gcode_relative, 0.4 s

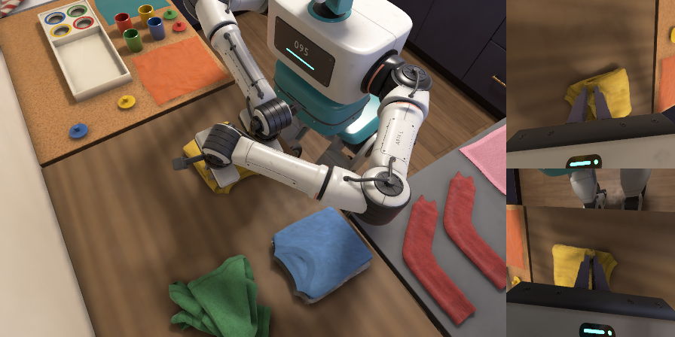R 350 42 46, -5 -37 -93, 15 91 -38, 7. L 466 32 47, -5 -37 -93, -15 -91 37, 17. Base. Camera 663 452 808, -32 -40 -86, -78 63 -1

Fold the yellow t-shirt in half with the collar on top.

T1 G91 G1 X0.5 Y3.1 Z0.1 A1.9 B-0.3 C0.0 S21.7
T2 G91 G1 X0.4 Y3.0 Z0.0 A1.6 B-0.5 C-0.1 S22.5
